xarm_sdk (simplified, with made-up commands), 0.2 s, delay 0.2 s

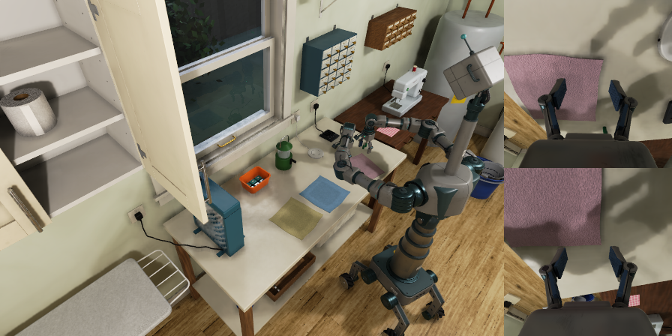R 607 -86 69, -2 0 -100, 100 0 -2, 72. L 604 87 69, -3 1 -100, 100 -1 -3, 73. Base. Camera -581 1272 1421, 68 -31 -67, -44 -90 -3
right.set_servo_cartesian([607.1, -86.2, 69.3, -178.7, -0.1, 90.3])
right.set_gripper_position(635)
left.set_servo_cartesian([604.1, 87.1, 68.8, -178.5, -0.6, 89.5])
left.set_gripper_position(647)
base.move(0.0, 0.0, 0.0)

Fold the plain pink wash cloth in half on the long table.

right.set_servo_cartesian([614.2, -80.5, 32.9, -178.7, -0.1, 90.3])
left.set_servo_cartesian([610.6, 95.8, 33.2, -178.6, -0.3, 89.7])
